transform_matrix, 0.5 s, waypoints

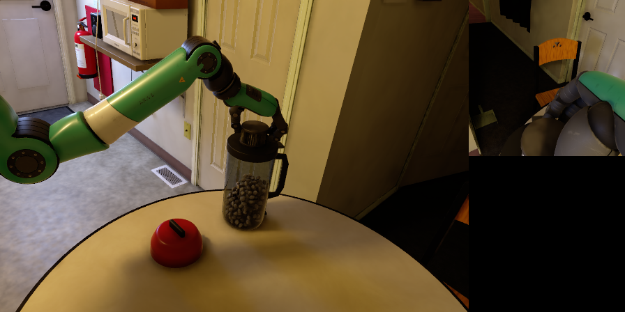R 776 -239 1044, 34 26 -90, 62 -78 1, 63, tips 24 15 153, 31 98 154, 7 99 154. Camera 147 -730 1423, 65 57 -50, 70 -71 9
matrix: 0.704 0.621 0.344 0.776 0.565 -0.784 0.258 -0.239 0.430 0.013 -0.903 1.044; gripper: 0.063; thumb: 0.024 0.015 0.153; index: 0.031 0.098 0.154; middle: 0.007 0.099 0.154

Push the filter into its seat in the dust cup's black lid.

matrix: 0.707 0.626 0.329 0.775 0.570 -0.779 0.260 -0.238 0.419 0.004 -0.908 1.030; gripper: 0.049; thumb: 0.024 0.046 0.148; index: 0.029 0.079 0.151; middle: 0.006 0.087 0.152
